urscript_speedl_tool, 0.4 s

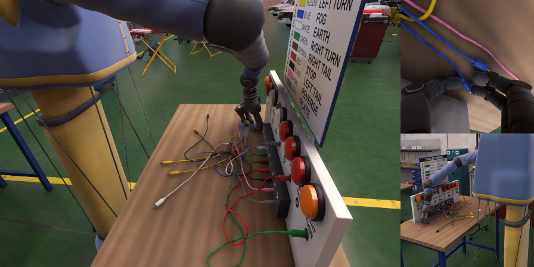R 223 533 905, 14 97 20, -44 -12 89, 17, tips 0 -22 158, 15 18 160, -15 18 160. Base. Camera 538, -3 53 85, 100 6 0

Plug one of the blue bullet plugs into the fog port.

speedl(in_tool([0.000, 0.000, 0.000, 0.00, 0.00, 0.00]), a=5)
rq_move(225)
set_thumb([0.000, -0.011, 0.000])
set_index([0.000, -0.014, 0.002])
set_middle([0.000, 0.009, 0.001])
set_base([0.000, 0.000, 0.000])
